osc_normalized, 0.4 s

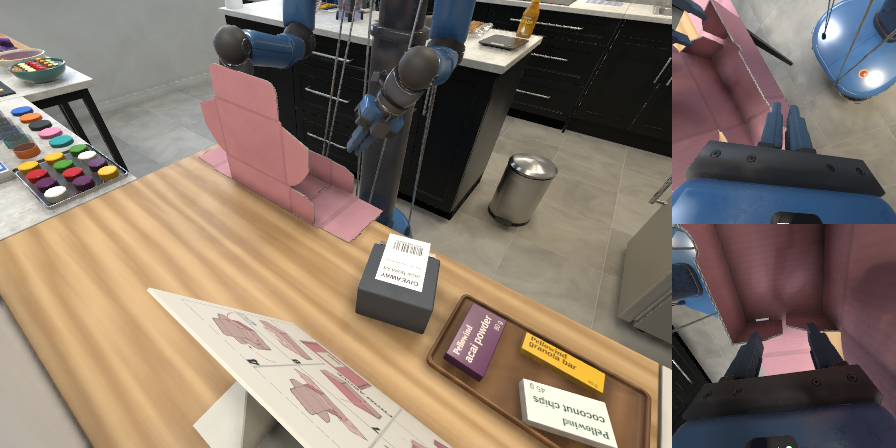R 424 -110 885, 1 1 -100, 100 4 1, 62. L 319 154 915, 14 -50 -86, -65 61 -46, 11. Base. Camera 890 534 1293, -59 -44 -68, -62 79 2

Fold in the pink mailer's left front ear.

[0.000, 0.000, 0.000, 0.000, 0.000, 0.000, -0.33, 0.012, 0.045, -0.280, -0.002, -0.012, -0.013, 1.00, 0.000, 0.000, 0.000]
